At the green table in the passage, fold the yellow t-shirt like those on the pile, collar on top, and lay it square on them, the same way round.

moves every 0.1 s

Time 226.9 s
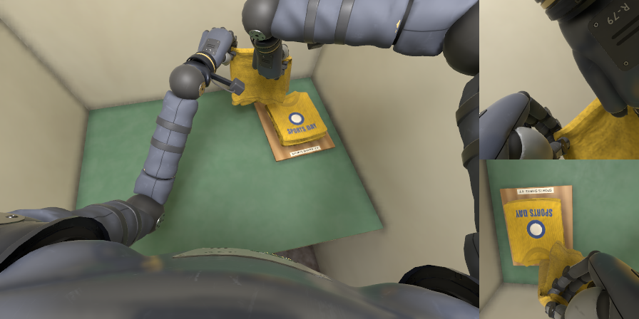C563 R534600375541538583486592464002t518541623i523558625m504557625r487552622l472554610e579541308 L499602381524573564476568431000t518453621i516437626m504447623r488448622l472447610e447626274 E507563

R514500516504493499500 L511500505502492500500e524501496
R513500515503494499500 L510500505502492500500e523500497
R512500514503494500500 L510500504502492500500e521499497
R510500513503494500500 L509500504502493500500e518498498
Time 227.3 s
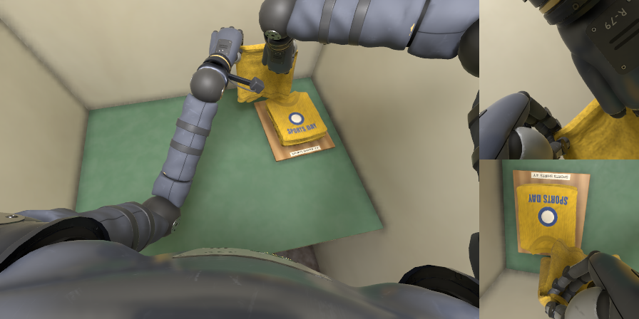C563 R539600382533534588490594467002t519540623i523558625m504557625r487552622l472554610e584542307 L503602383517571568484570430000t518453621i516437626m504447623r488448622l472447610e457626273 E507563

R510500513503494500500 L509499504501494500500e516498499
R509500512502495500500 L508500503501494500500e515498499
R508500510502496500500 L507500503501495499500e512498499
R505500506 Le506499500
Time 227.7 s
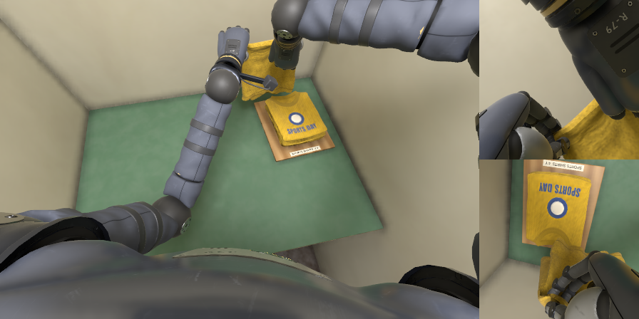C563 R542600387526531591493595470002t519540623i523558625m504557625r487552622l472554610e587542306 L507602385512570570490571431000t518453621i516437626m504447623r488448622l472447610e463625273 E507563

L501499500500499500500
R500500500500500500500
hold
hold
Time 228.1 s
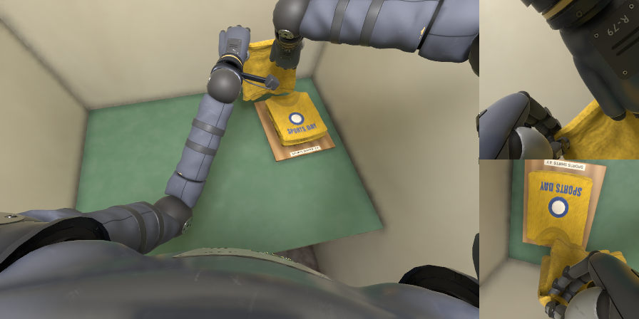C563 R542600387526531591493595470002t519540623i523558625m504557625r487552622l472554610e588542306 L507602385512570570490571430000t518453621i516437626m504447623r488448622l472447610e464625273 E507563

hold
hold
hold
hold
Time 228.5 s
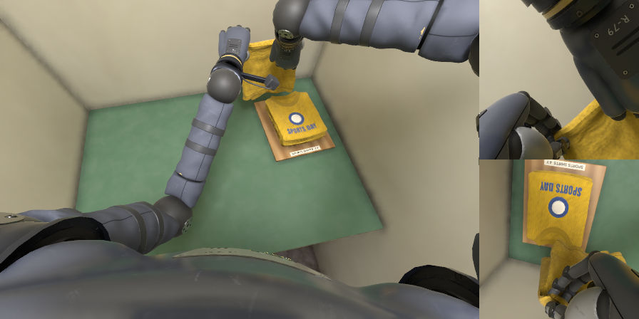C563 R542600387526531591493595470002t519540623i523558625m504557625r487552622l472554610e588542306 L507602385512570570490571430000t518453621i516437626m504447623r488448622l472447610e464625273 E507563

hold
hold
hold
hold
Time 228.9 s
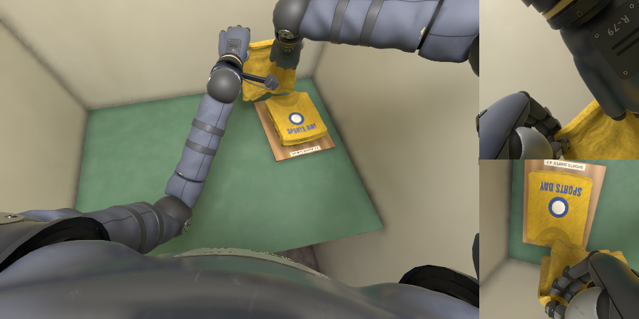C563 R542600387526531591493595470002t519540623i523558625m504557625r487552622l472554610e588542306 L507602385512570570490571430000t518453621i516437626m504447623r488448622l472447610e464625273 E507563

hold
hold
hold
hold
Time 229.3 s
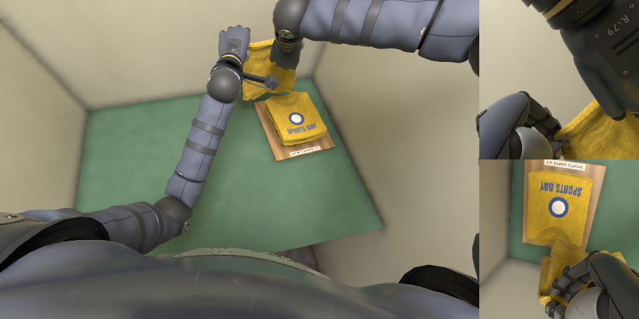C563 R542600387526531591493595470002t519540623i523558625m504557625r487552622l472554610e588542306 L507602385512570570490571430000t518453621i516437626m504447623r488448622l472447610e464625273 E507563

hold
hold
hold
hold
R500499500e503514500
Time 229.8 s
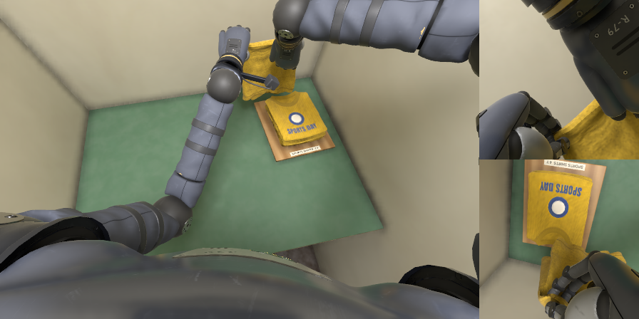C563 R542600387526531591493595470002t519540623i523558625m504557625r487552622l472554610e588542306 L507602385512570570490571430000t518453621i516437626m504447623r488448622l472447610e464625273 E507563

Re507528499
R501500500500500500500e505536498
R501500500e503536497
Re499536497
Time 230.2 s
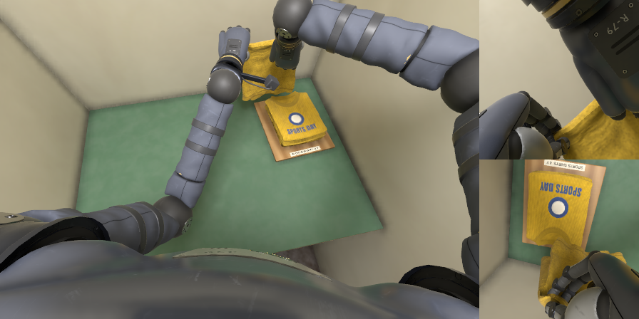C563 R542601387526532591493595469002t519540623i523558625m504557625r487552622l472554610e590556305 L507602385512570570490571430000t518453621i516437626m504447623r488448622l472447610e464625273 E507563

Re497535496
Re495534495
Re491534495
Re489534494
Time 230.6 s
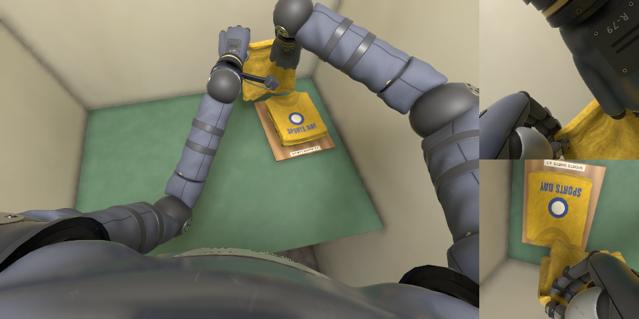C563 R542600387526532591493595469002t519540623i523558625m504557625r487552622l472554610e587571303 L507602385512570570490571430000t518453621i516437626m504447623r488448622l472447610e464625273 E507563

Re486533493
Re484531493
Re481529492
Re479528492
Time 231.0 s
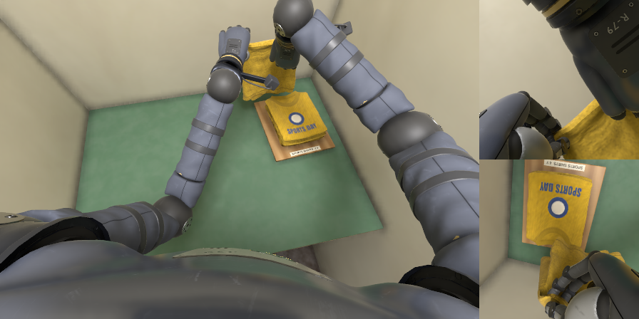C563 R542601387526532591493595469002t519540623i523558625m504557625r487552622l472554610e580585300 L507602385512570570490571430000t518453621i516437626m504447623r488448622l472447610e464625273 E507563

Re477526492
Re477523492
hold
hold
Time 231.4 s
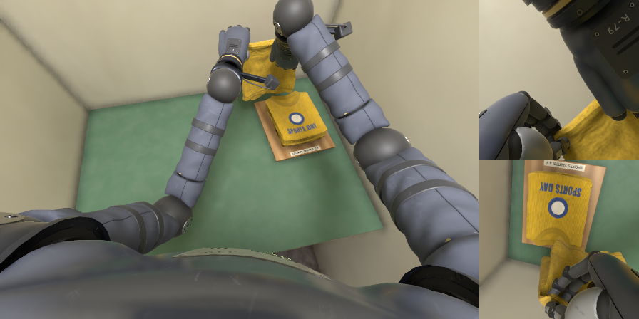C563 R542600387526532591493595469002t519540623i523558625m504557625r487552622l472554610e572594297 L507602385512570570490571430000t518453621i516437626m504447623r488448622l472447610e464625273 E507563

R501499500
hold
hold
hold
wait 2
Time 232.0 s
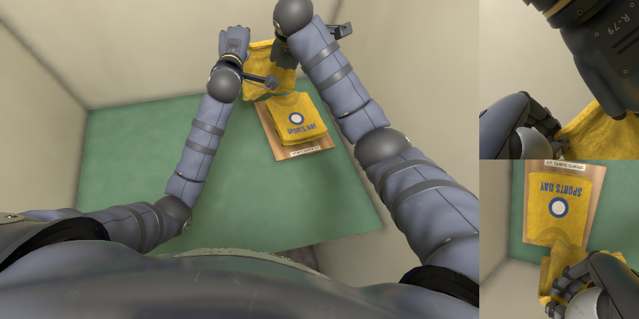C563 R542600387526531591493595469002t519540623i523558625m504557625r487552622l472554610e572593297 L507602385512570570490571430000t518453621i516437626m504447623r488448622l472447610e464625273 E507563

hold
Le484499508
Le468498517
Le461495522
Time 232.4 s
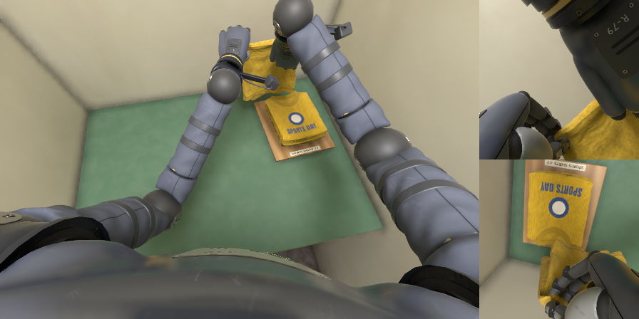C563 R542600387526531591493595469002t519540623i523558625m504557625r487552622l472554610e572593297 L507602385512570570490571431000t518453621i516437626m504447623r488448622l472447610e458624276 E507563

Le461491523
Le462487524
L500500500500500500500e464484525
Le466481525
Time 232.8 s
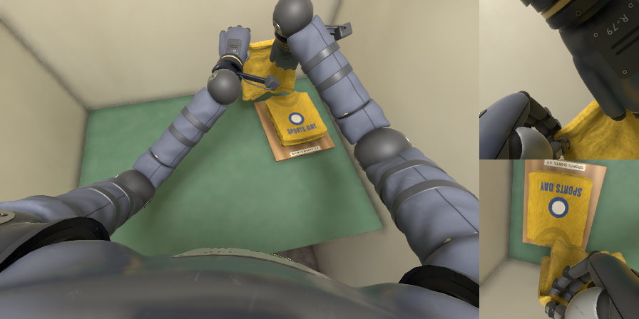C563 R542601387526531591493595469002t519540623i523558625m504557625r487552622l472554610e572594297 L507602385511570571490572431000t518453621i516437626m504447623r488448622l472447610e442619287 E507563

Le468478525
Le470475525
Le473473525
Le476471524
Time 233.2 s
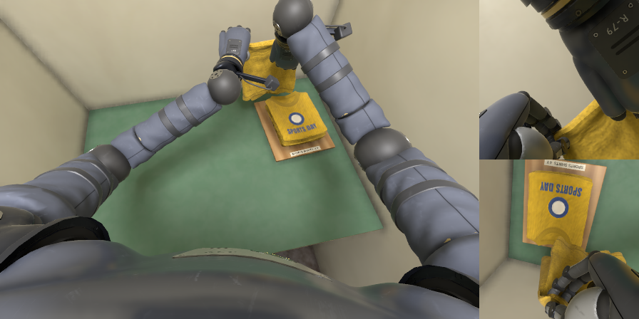C563 R542601387526531591493595469002t519540623i523558625m504557625r487552622l472554610e573594297 L507602385512570571490572431000t518453621i516437626m504447623r488448622l472447610e430609297 E507563

R501499501 L500500500e481470523
R507499506501499500500 L506500503500498500500e496479518
R514500513501497500500e513492502 L513501509500497500500
R520501519501496501500e516489503 L519501512501496500500
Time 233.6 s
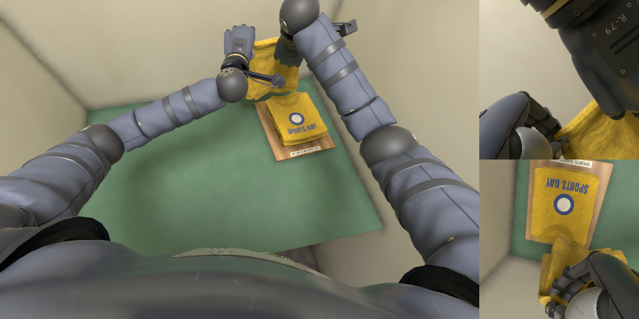C563 R546600391523530592494595470002t519540623i523558625m504557625r487552622l472554610e575592298 L511602388510570571492572431000t518453621i516437626m504447623r488448622l472447610e429601305 E507563

R523502521501496501500 L521501514501495500500
R522502521501495500500 L522502514501495500500
R521501522501495500500e512490503 L521501514501495500500e530494510
R520502521501495501500e514486504 L520502514501495500500e529491510
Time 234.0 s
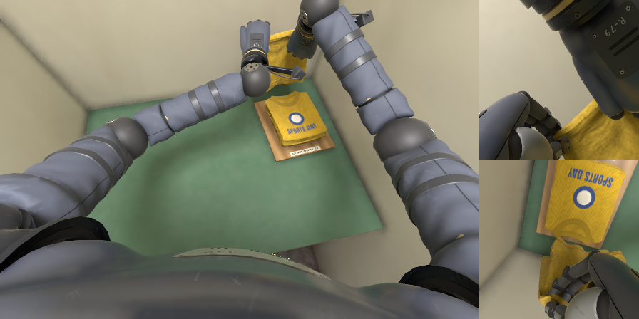C563 R554601400516529594495596471002t519540623i523558625m504557625r487552622l472554610e580588299 L519603394504568573497573432000t518453621i516437626m504447623r488448622l472447610e441599309 E507563

R520503520501495501500e512487503 L520503514501495501500
R518504518501496500500 L518504512501496501500
R516504516501497500500 L515504510501496500500
R511504513502497500500 L511505508501497500500
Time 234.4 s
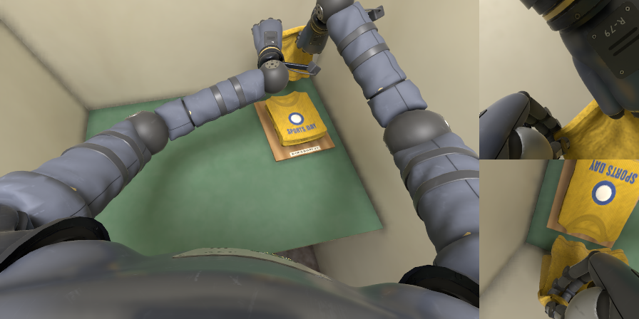C563 R561603408511528595496596472002t519540623i523558625m504557625r487552622l472554610e582584300 L526605399499567574501574433000t518453621i516437626m504447623r488448622l472447610e453597311 E507563

R508505510 L508505506501497500500
R507507508501498500500 L506507505501497500500
R506508508e501497501 L506509505501498500500
R505510507501499500500e503496501 L505511505501498500500
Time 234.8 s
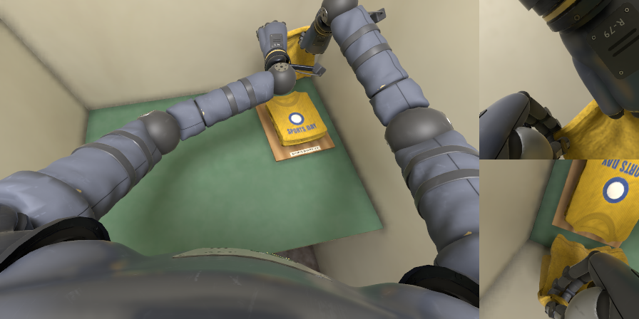C563 R564606412508527596497596473002t519540623i523558625m504557625r487552622l472554610e583583300 L529608402497566575503575434000t518453621i516437626m504447623r488448622l472447610e460596310 E507563

R504511506501499500500e502497501 L504511504
R502511503e501500500 L502511502
R501511501 L500512500
R500511499 L500513498
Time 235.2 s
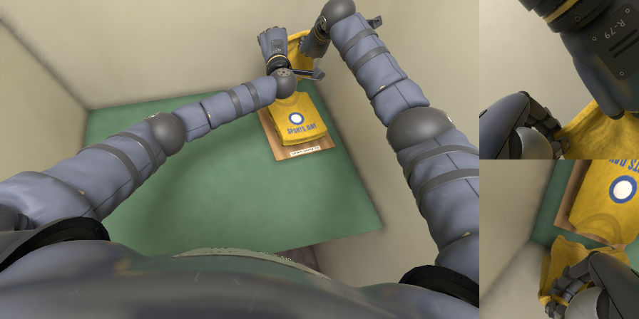C563 R565611413507526596497597474002t519540623i523558625m504557625r487552622l472554610e583582300 L530613403496566575504575434000t518453621i516437626m504447623r488448622l472447610e463597309 E507563

R501511497 L500512497
R502512496 L501512496
R502513495 L501513495
R501511495 L501513493e501502498
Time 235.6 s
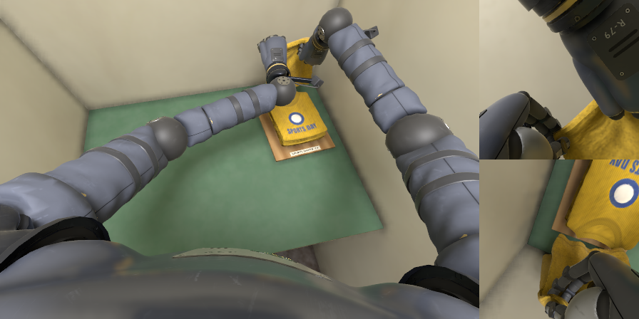C563 R565616411507526596497597474002t519540623i523558625m504557625r487552622l472554610e584585299 L531618401496566575504575434000t518453621i516437626m504447623r488448622l472447610e463599308 E507563

R501511494 L501511493
R502510492 L501510492e499500500
R503510490 L502510490e499501500
R503509489 L502509489e499503499
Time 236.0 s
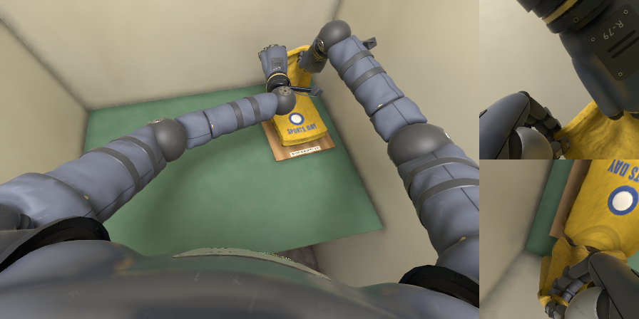C563 R566621408507526596497597474002t519540623i523558625m504557625r487552622l472554610e586589296 L532623397496566575504575434000t518453621i516437626m504447623r488448622l472447610e463599308 E507563

R504509488 L503509488
R504509487 L503509488
R503508488 L502509487
R503508488 L502508488
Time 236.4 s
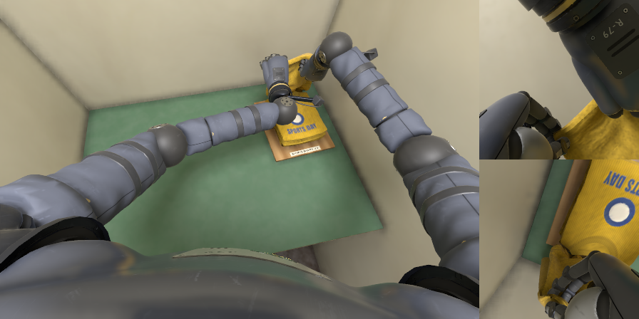C563 R567625403507526596497597474002t519540623i523558625m504557625r487552622l472554610e590592292 L533626392496566575504575434000t518453621i516437626m504447623r488448622l472447610e463601306 E507563

R503508489 L502507489
R503508489 L503508489
R503508489 L502508490
R503507490 L502506490e501502499
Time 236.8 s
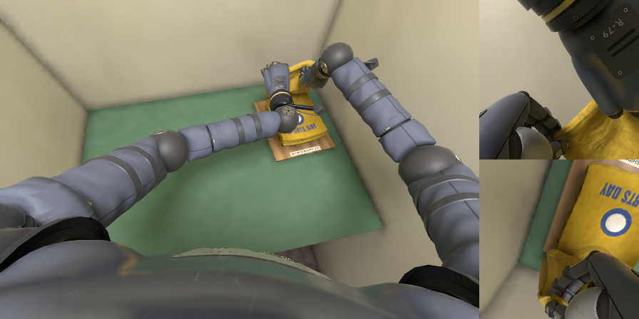C563 R568628398507526596497597474002t519540623i523558625m504557625r487552622l472554610e593595288 L534630388496566575504575434000t518453621i516437626m504447623r488448622l472447610e463604304 E507563

R503507491 L502506490e500500501
R502506491 L501506491e500499501
R502506491 L501506492e500499501
R503505492500500500500 L501505493
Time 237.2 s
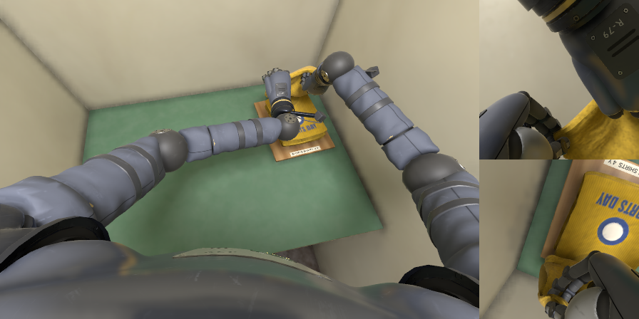C563 R569631394507526596497597474002t519540623i523558625m504557625r487552622l472554610e596597285 L535633384496566575504575434000t518453621i516437626m504447623r488448622l472447610e463604304 E507563

R502504493 L501504493
R501503495 L501502495
R501501498
hold
hold
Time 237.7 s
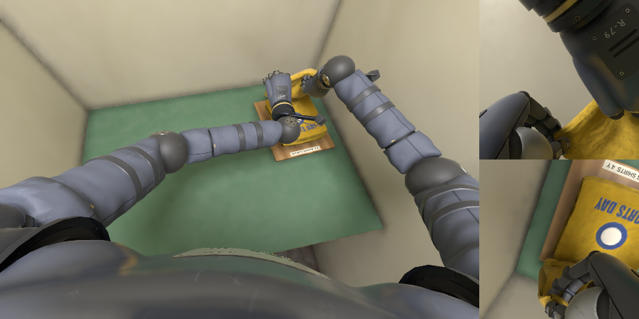C563 R569632393507526596497597474002t519540623i523558625m504557625r487552622l472554610e597598283 L535633383496566575504575434000t518453621i516437626m504447623r488448622l472447610e463604303 E507563

hold
hold
Re494507498
Re485516495
Re479520493
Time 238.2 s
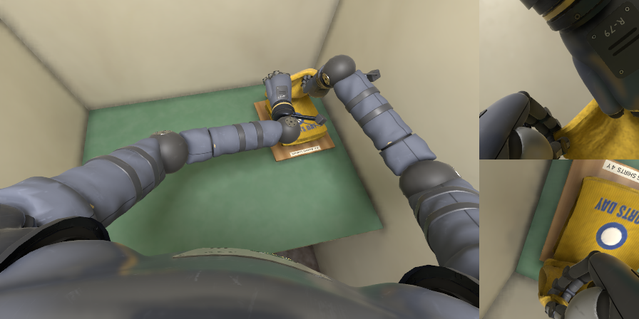C563 R569632393507526596497596474002t519540623i523558625m504557625r487552622l472554610e594601282 L535633383496566575504575434000t518453621i516437626m504447623r488448622l472447610e463604303 E507563

Re477520494
Re475519494
Re472517495
Re471515495
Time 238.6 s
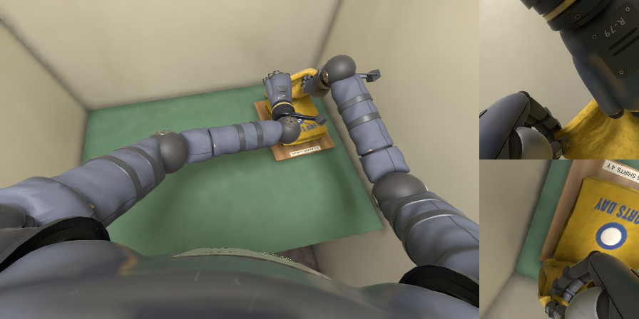C563 R569632393507526596497596474002t519540623i523558625m504557625r487552622l472554610e583609280 L535633383496566575504575434000t518453621i516437626m504447623r488448622l472447610e463604303 E507563

Re470513496
Re468511497
Re467508498
Re475505499
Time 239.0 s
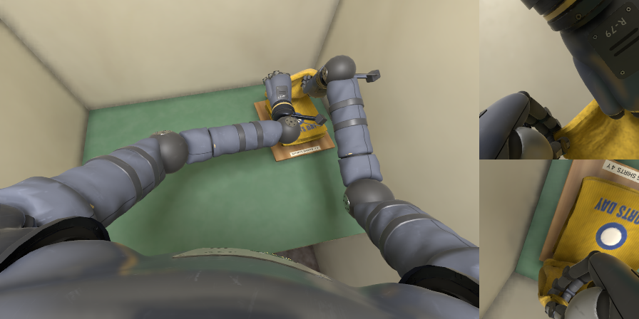C563 R569632393506526596497596474002t519540623i523558625m504557625r487552622l472554610e570614278 L535633383496566575504575434000t518453621i516437626m504447623r488448622l472447610e463604303 E507563

hold
R501500500
hold
hold
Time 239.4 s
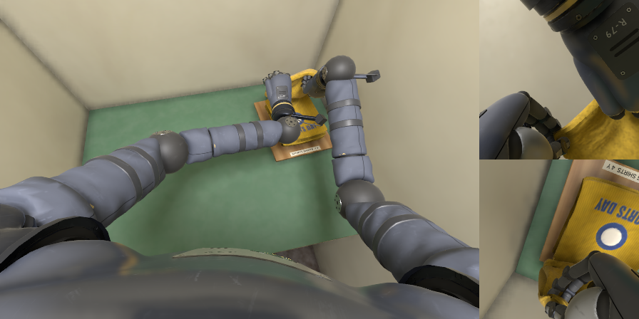C563 R570632393507526596497596474002t519540623i523558625m504557625r487552622l472554610e567615278 L535633383496566575504575434000t518453621i516437626m504447623r488448622l472447610e463604303 E507563

R501501497 L500502496
R501504493e508504493 L501505492e501499501
R502506490e511505491 L502507489e502498502
R504507489e512506489 L503507489e502499500
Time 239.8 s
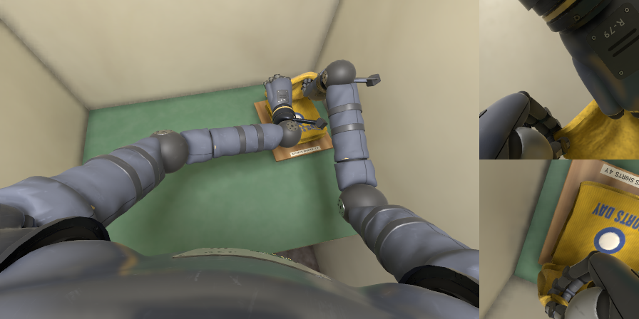C563 R570634390507526596497596474002t519540623i523558625m504557625r487552622l472554610e570616276 L536635380496566575504575434000t518453621i516437626m504447623r488448622l472447610e463604303 E507563

R504508488e515506488 L503508487e503503497
R503509487e519505488 L502509486
R503510486e521504487 L503510485
R504510485e522502486 L503510485500499500500
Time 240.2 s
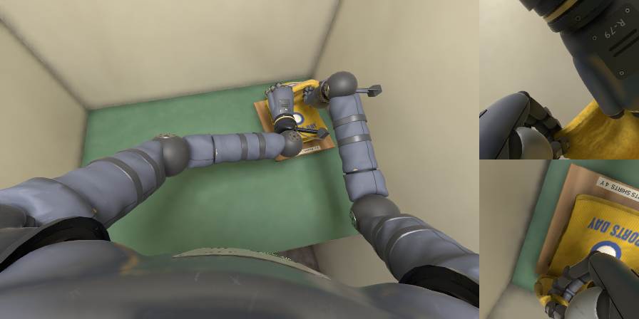C563 R571637385507526596497597474002t519540623i523558625m504557625r487552622l472554610e577618270 L537638375496566575504575434000t518453621i516437626m504447623r488448622l472447610e464606301 E507563

R505510484e522501485 L504510485
R504510484e522501486 L504511484
R504511484e522500486 L503511484
R504511484e522499487 L503510485
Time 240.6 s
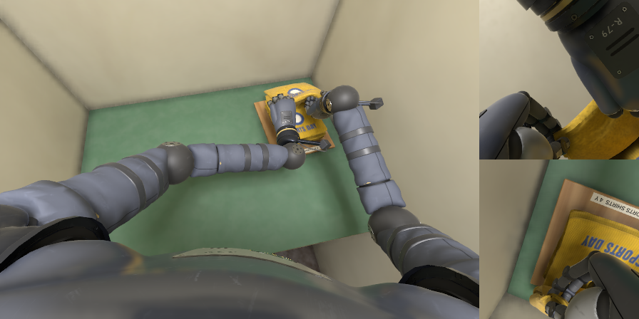C563 R573642378507526596497597474002t519540623i523558625m504557625r487552622l472554610e586619264 L539644368495566575504575434000t518453621i516437626m504447623r488448622l472447610e466608298 E507563

R504511485e522497488 L503510485
R504511485499500500500e520496489 L503510485
R504510486e514498489 L504509486
R503509487499500500500 L503509486
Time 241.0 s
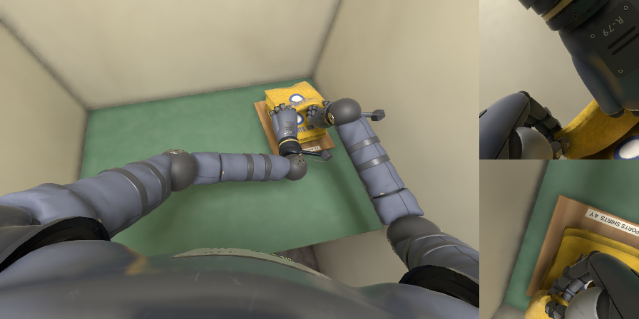C563 R575646372507527596498596473002t519540623i523558625m504557625r487552622l472554610e593618259 L541648362495566575504575434000t518453621i516437626m504447623r488448622l472447610e468611295 E507563

R503509487 L502508487e502508490
R503508488499500500500 L502508489
R503507490 L502507490
R503506491499500500500 L502506491
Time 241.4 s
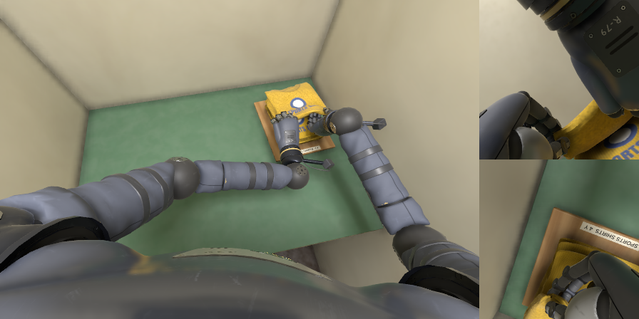C563 R576649367507528596498596472002t519540623i523558625m504557625r487552622l472554610e595619255 L542651356495566575504575434000t518453621i516437626m504447623r488448622l472447610e469613291 E507563

R503506492498500500500 L502506492
R502505493 L502504493
R501503496 L501502496
hold
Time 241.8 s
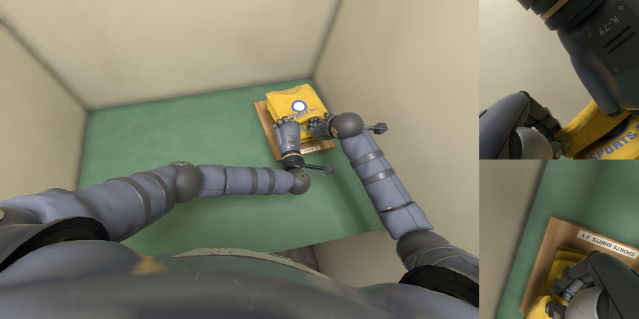C563 R577651364507529595498596471002t519541623i523558625m504557625r487552622l472554610e596619252 L543653354495566575504575434000t518453621i516437626m504447623r488448622l472447610e470614290 E507563

hold
hold
hold
R500500498500501500500 L499501498
R500501496 L499502496500501500500
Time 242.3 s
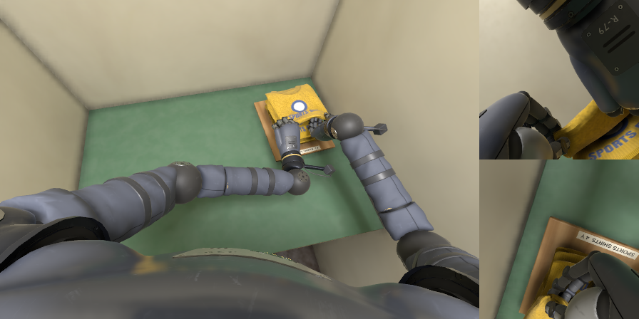C563 R577652363507529595498596471002t519541623i523558625m504557625r487552622l472554610e596619252 L543654353496566575504575434000t518453621i516437626m504447623r488448622l472447610e470614289 E507563

R500503494499501500500 L499502495
R501503494 L499502494
R500503494 L499503493500501500500
R500503493500501500500 L499504493
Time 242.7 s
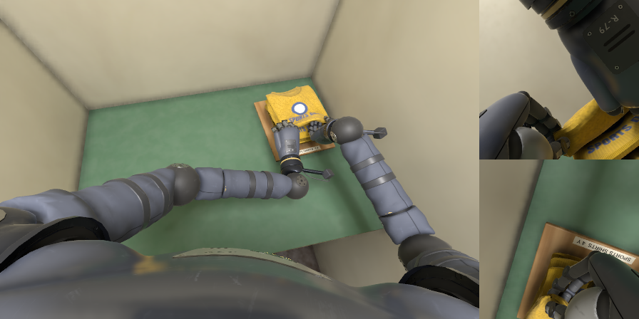C563 R577653361508530595498595470002t519541623i523558625m504557625r487552622l472554610e597620250 L543655351497566575503575434000t518453621i516437626m504447623r488448622l472447610e469615289 E507563

R500504493499502499500 L499504494
R501505493 L499504494
R500505494 L499505495500501500500
R501504495499501500500 L499505495
